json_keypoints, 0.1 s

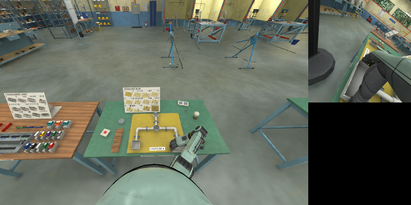R 466 -225 30, -5 1 -100, -3 100 1, 115, tips 20 -19 144, 27 132 145, 5 131 147, -16 130 144. Base. Head 0 45. Camera 112 -1 953, 71 0 -71, 0 -100 0
{"arm": {"points": [472.2, -226.9, 149.4, 468.1, -292.9, 28.6, 464.5, -157.8, 30.6], "thumb": [19.5, -18.7, 144.1], "index": [27.3, 131.6, 145.1], "middle": [4.7, 130.6, 147.3], "ring": [-15.8, 130.2, 143.8]}, "base": [0.0, 0.0, 0.000], "head": [-0.001, 0.784]}

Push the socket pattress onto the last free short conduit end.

{"arm": {"points": [474.1, -226.4, 143.3, 470.1, -293.1, 22.9, 466.7, -158.0, 24.0], "thumb": [17.2, -8.9, 146.2], "index": [27.3, 121.1, 148.2], "middle": [4.2, 122.8, 148.4], "ring": [-15.0, 124.1, 145.4]}, "base": [-0.2, 0.0, 0.000]}
